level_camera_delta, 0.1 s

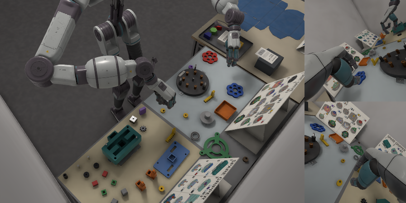R 101 1285 844, 2 100 -4, 84 -4 -55, 15, tips 21 33 153, 23 83 155, 8 54 92. L 469 1279 1130, -1 88 -48, 1 48 88, 30, tips 21 -33 153, 30 -83 155, 6 -83 155. Base. Camera 2249, 2 83 56, 100 -3 0

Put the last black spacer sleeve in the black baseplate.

R454500465500506501501t500500500i500500500m500500499 L500500500500500500501t500501500i500500500m500500500 B500500500
